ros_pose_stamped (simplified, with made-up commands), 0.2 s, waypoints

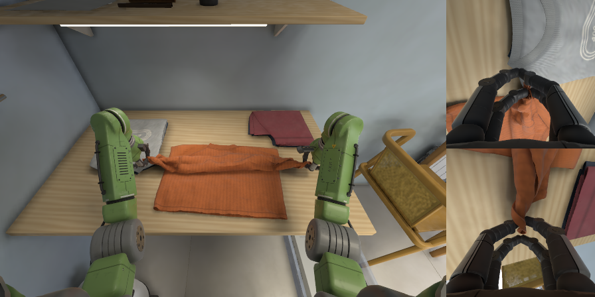R 590 -350 56, 27 -5 -96, 96 1 27, 0, tips 18 -4 147, 18 11 148, -18 4 146, -18 -5 146. L 591 320 70, 27 4 -96, 96 -1 27, 0, tips 18 1 146, 18 -7 148, -18 8 141, -18 23 144. Base. Head 0 46. Camera 114 0 637, 69 0 -72, 0 -100 0
right_pose: {position: {x: 0.5903, y: -0.3501, z: 0.0559}, orientation: {x: 0.700, y: 0.701, z: 0.078, w: 0.113}}
right_gripper: {position: 0.0000}
right_thumb: {thumb_x: 0.0177, thumb_y: -0.0042, thumb_z: 0.1471}
right_index: {index_x: 0.0184, index_y: 0.0114, index_z: 0.1484}
right_middle: {middle_x: -0.0184, middle_y: 0.0042, middle_z: 0.1464}
right_ring: {ring_x: -0.0184, ring_y: -0.0046, ring_z: 0.1462}
left_pose: {position: {x: 0.5906, y: 0.3197, z: 0.0701}, orientation: {x: 0.701, y: 0.700, z: 0.112, w: 0.082}}
left_gripper: {position: 0.0000}
left_thumb: {thumb_x: 0.0184, thumb_y: 0.0011, thumb_z: 0.1464}
left_index: {index_x: 0.0184, index_y: -0.0075, index_z: 0.1477}
left_middle: {middle_x: -0.0184, middle_y: 0.0076, middle_z: 0.1414}
left_ring: {ring_x: -0.0184, ring_y: 0.0227, ring_z: 0.1436}
base: {forward: 0.0000, left: 0.0000, turn_left: 0.000}
head: {pan: -0.001, tilt: 0.800}

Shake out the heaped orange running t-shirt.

right_pose: {position: {x: 0.5943, y: -0.3501, z: 0.0551}, orientation: {x: 0.699, y: 0.701, z: 0.081, w: 0.115}}
right_thumb: {thumb_x: 0.0187, thumb_y: 0.0325, thumb_z: 0.1199}
right_index: {index_x: 0.0184, index_y: -0.0403, index_z: 0.1052}
right_middle: {middle_x: -0.0184, middle_y: -0.0408, middle_z: 0.1073}
right_ring: {ring_x: -0.0184, ring_y: 0.0402, ring_z: 0.1073}
left_pose: {position: {x: 0.5945, y: 0.3206, z: 0.0704}, orientation: {x: 0.701, y: 0.700, z: 0.112, w: 0.081}}
left_thumb: {thumb_x: 0.0184, thumb_y: -0.0333, thumb_z: 0.1200}
left_index: {index_x: 0.0184, index_y: 0.0417, index_z: 0.1048}
left_middle: {middle_x: -0.0184, middle_y: 0.0405, middle_z: 0.1097}
left_ring: {ring_x: -0.0184, ring_y: -0.0171, ring_z: 0.1220}
base: {forward: -0.0002, left: 0.0000, turn_left: 0.000}
